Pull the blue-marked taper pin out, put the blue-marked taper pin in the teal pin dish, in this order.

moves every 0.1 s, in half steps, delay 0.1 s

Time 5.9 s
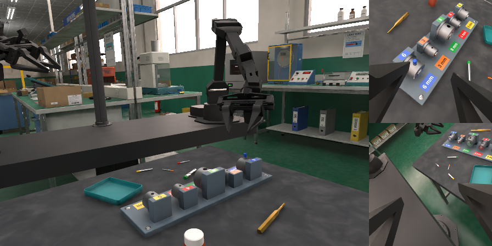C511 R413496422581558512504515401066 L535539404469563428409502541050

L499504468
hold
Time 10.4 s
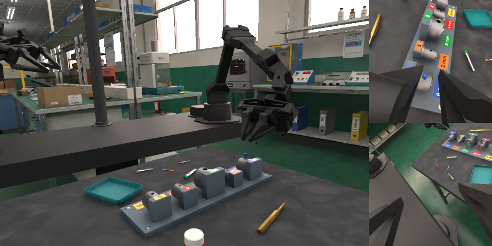C511 R413496421581558512504515401066 L537539397443562446431501573019

L491476511494454499500
L494476510494458499500
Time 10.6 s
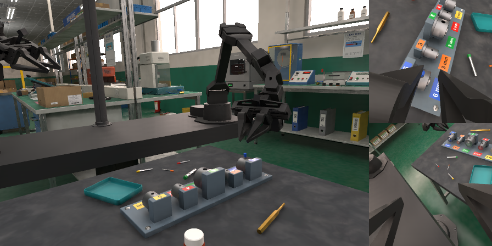C511 R413496421581558512504515401066 L536541398451563440423501564019

L495474508494466499500
L494472506493474500500
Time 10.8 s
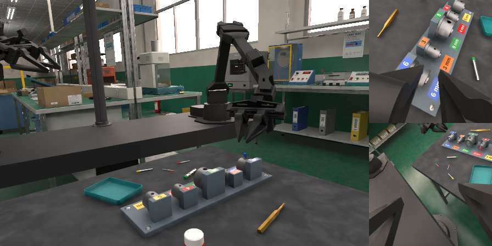C511 R413496421581558512504515401066 L536542400458563435417501555019

L498470499493482500500
L507472478492486502500
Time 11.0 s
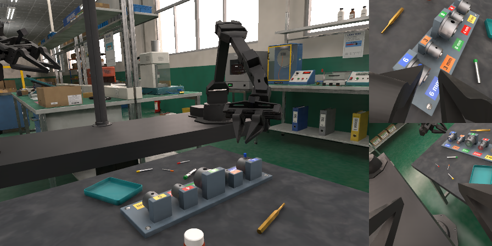C511 R413496421581558512504515401066 L536542400461563433413501550019

L514478459491490504500
L515492453489490507500
